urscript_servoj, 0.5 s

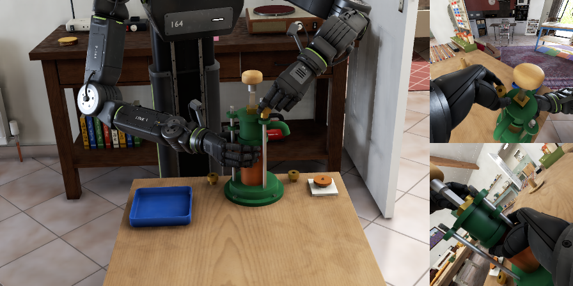R joints 12 20 -38 93 -30 0 143, 543 3 122, 30 96 0, 96 -30 0, 49, tips 13 11 105, 18 73 107, 3 72 106, -11 73 103, -24 74 92. L joints 71 29 -68 73 107 -58 3, 578 17 226, -40 -47 -79, -75 66 -1, 13, tips 13 -24 104, 13 -63 106, 5 -36 62, -8 -34 56, -18 -33 50. Torso joints 719. Base. Camera 1574 -372 649, -87 24 -43, 29 96 -4
servoj([0.2103, 0.3488, -0.6548, 1.6173, -0.5320, -0.0045, 2.5014]) # right
rq_move(100) # right
set_thumb([0.013, 0.011, 0.105]) # right
set_index([0.018, 0.073, 0.107]) # right
set_middle([0.003, 0.072, 0.106]) # right
set_ring([-0.011, 0.073, 0.103]) # right
set_little([-0.024, 0.074, 0.092]) # right
servoj([1.2323, 0.5071, -1.1908, 1.2785, 1.8610, -1.0172, 0.0526]) # left
rq_move(213) # left
set_thumb([0.013, -0.024, 0.104]) # left
set_index([0.013, -0.063, 0.106]) # left
set_middle([0.005, -0.036, 0.062]) # left
set_ring([-0.008, -0.034, 0.056]) # left
set_little([-0.018, -0.033, 0.050]) # left
set_torso([0.719])
set_base([0.000, 0.000, 0.0000])

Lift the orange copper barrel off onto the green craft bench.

servoj([0.2120, 0.3536, -0.6544, 1.6183, -0.5293, -0.0044, 2.5040]) # right
rq_move(147) # right
set_thumb([0.016, 0.057, 0.086]) # right
set_index([0.018, 0.059, 0.107]) # right
set_middle([0.003, 0.052, 0.101]) # right
set_ring([-0.010, 0.065, 0.102]) # right
set_little([-0.023, 0.073, 0.092]) # right
servoj([1.2414, 0.4313, -1.1908, 1.2146, 1.8312, -1.0156, 0.0674]) # left
rq_move(226) # left
set_thumb([0.013, -0.023, 0.105]) # left
set_index([0.012, -0.055, 0.105]) # left
set_middle([0.006, -0.036, 0.062]) # left
set_little([-0.018, -0.033, 0.051]) # left
set_base([0.000, 0.000, 0.0016])
